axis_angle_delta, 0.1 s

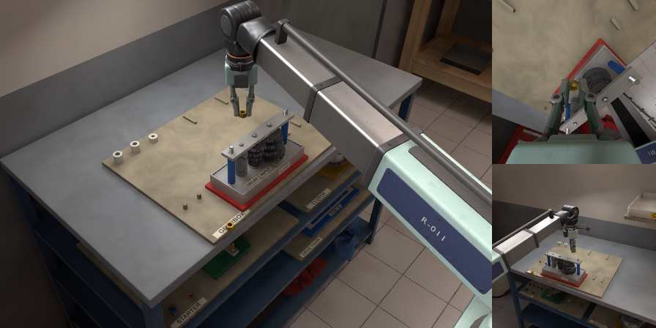R 777 -162 159, 0 -4 -100, -74 -67 3, 16. Base. Camera 125 540 826, 50 -55 -66, -73 -68 1

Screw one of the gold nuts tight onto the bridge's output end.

position: -4.5 -4.1 3.1; rotation: -0.04 0.07 1.00 8.5; gripper: 0.8
base: 0.0 0.0 0.0
